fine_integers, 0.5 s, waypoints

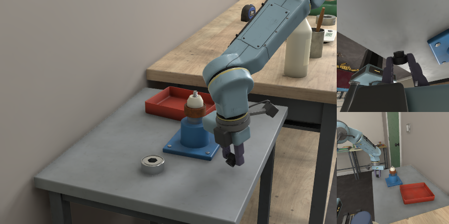R 479 291 39, -10 -18 -98, 87 -49 0, 28. Camera 262 1191 555, 35 -84 -41, -92 -38 -1
47939,29098,3945,26116,15248,-2701,2847

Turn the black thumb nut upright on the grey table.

48080,29383,3840,23704,13856,-7287,2270
